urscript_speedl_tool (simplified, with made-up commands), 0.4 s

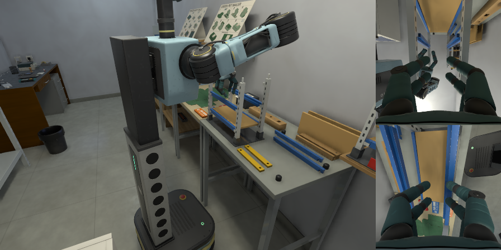R 194 337 985, 21 98 8, -91 22 -36, 28, tips 19 -22 131, 19 22 132, -19 22 131, -19 -22 131. L 164 298 1201, 33 34 -88, 93 0 35, 30, tips 18 23 131, 19 -23 131, -19 -23 131, -19 23 131. Base. Camera 1350, -2 47 88, 100 3 0

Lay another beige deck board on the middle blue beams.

right: speedl(in_tool([0.058, -0.220, 0.016, 0.02, -0.01, 0.00]), a=5)
right: rq_move(190)
right: set_thumb([0.000, 0.000, 0.000])
right: set_index([0.000, 0.000, 0.000])
right: set_middle([0.000, 0.000, 0.000])
right: set_ring([0.000, 0.000, 0.000])
left: speedl(in_tool([-0.036, 0.000, -0.009, 0.00, 0.00, 0.00]), a=5)
left: rq_move(187)
left: set_thumb([0.000, 0.000, 0.000])
left: set_index([0.000, 0.000, 0.000])
left: set_middle([0.000, 0.000, 0.000])
left: set_ring([0.000, 0.000, 0.000])
set_base([0.000, 0.000, 0.000])
